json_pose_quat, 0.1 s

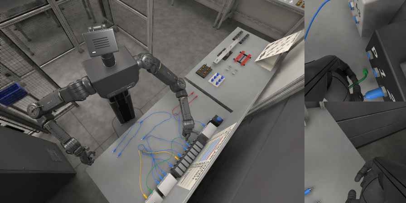R 344 -362 136, 3 52 -85, 72 -60 -34, 10, tips 14 23 90, 15 55 92, 6 36 63, -8 34 55, -18 33 50. L 583 278 55, 54 -49 -68, 32 -63 71, 0, tips 15 -32 90, 16 -44 92, 6 -36 58, -9 -34 52, -18 -34 47. Base. Camera 623 -96 1160, -38 26 -89, 53 85 2
{"right": {"position": [0.344, -0.362, 0.136], "rotation": [0.244, -0.887, -0.373, -0.121], "gripper": 0.010, "thumb": [0.014, 0.023, 0.090], "index": [0.015, 0.055, 0.092], "middle": [0.006, 0.036, 0.063], "ring": [-0.008, 0.034, 0.055], "little": [-0.018, 0.033, 0.050]}, "left": {"position": [0.583, 0.278, 0.055], "rotation": [0.340, 0.880, 0.260, 0.208], "gripper": 0.000, "thumb": [0.015, -0.032, 0.090], "index": [0.016, -0.044, 0.092], "middle": [0.006, -0.036, 0.058], "ring": [-0.009, -0.034, 0.052], "little": [-0.018, -0.034, 0.047]}, "base": [0.000, 0.000, 0.000]}

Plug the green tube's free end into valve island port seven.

{"right": {"thumb": [0.014, 0.024, 0.090], "middle": [0.006, 0.036, 0.062]}, "left": {"position": [0.565, 0.275, 0.077], "rotation": [0.346, 0.883, 0.252, 0.195], "thumb": [0.015, -0.041, 0.085], "index": [0.018, -0.034, 0.086], "middle": [0.006, -0.036, 0.055], "ring": [-0.009, -0.034, 0.051], "little": [-0.018, -0.034, 0.045]}}
